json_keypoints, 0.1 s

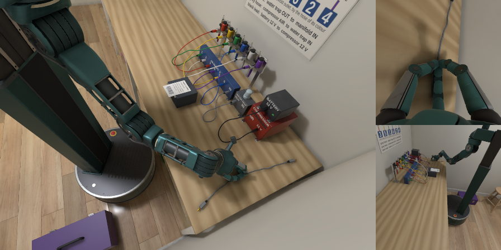R 696 -188 777, 81 -9 -58, 19 -90 40, 0, tips 0 -7 154, 7 4 154, -7 4 153. Base. Camera 441 -419 1432, 3 55 -84, 99 9 9
{"arm": {"points": [598.9, -177.2, 847.1, 693.8, -179.4, 773.0, 697.5, -197.3, 781.0], "thumb": [0.0, -7.5, 154.0], "index": [7.0, 4.1, 154.2], "middle": [-7.2, 4.2, 152.9]}, "base": [0.0, 0.0, 0.000]}

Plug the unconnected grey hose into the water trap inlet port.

{"arm": {"points": [599.0, -177.4, 847.2, 693.7, -179.4, 772.9, 697.5, -197.3, 780.9], "thumb": [0.0, -0.8, 152.5], "index": [0.5, 0.1, 152.6], "middle": [-1.7, 1.2, 152.4]}}
